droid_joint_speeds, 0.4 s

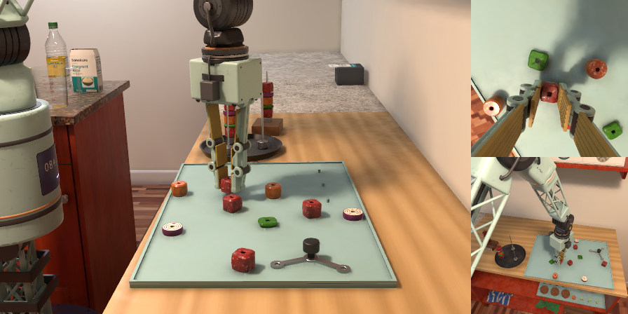R joints 29 40 111 0 29 -86, 657 -350 930, 0 0 -100, 84 -55 0, 29. Torso joints 159. Base. Camera 744 -1412 1308, -7 95 -30, 100 6 -3

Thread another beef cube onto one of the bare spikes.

[-0.20, -0.21, 0.04, 0.01, 0.18, -0.12, 0.85, 0.000, 0.000, 0.000, 0.000]
